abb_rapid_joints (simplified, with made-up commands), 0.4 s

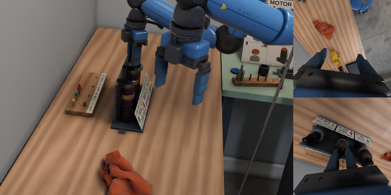R joints 63 9 104 0 -112 -40, 263 -571 187, 0 0 -100, 39 92 0, 23. L joints -32 61 52 0 -113 32, 626 -121 396, 0 0 -100, 0 100 0, 94. Torso joints 813. Base. Camera 1371 385 881, -68 -54 -50, -66 75 8
T_ROB_R: MoveAbsJ [63.0,8.8,103.6,0.2,-112.3,-39.7], v10, fine, tool0;
T_ROB_R: g_MoveTo 23.1;
T_ROB_L: MoveAbsJ [-31.7,60.6,52.2,0.0,-112.8,31.7], v10, fine, tool0;
T_ROB_L: g_MoveTo 94.0;
Set_torso [812.7];
Set_base [0.0,0.0,0.0];

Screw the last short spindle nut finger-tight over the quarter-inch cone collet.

T_ROB_R: MoveAbsJ [62.8,8.6,103.8,0.0,-112.2,-90.9], v10, fine, tool0;
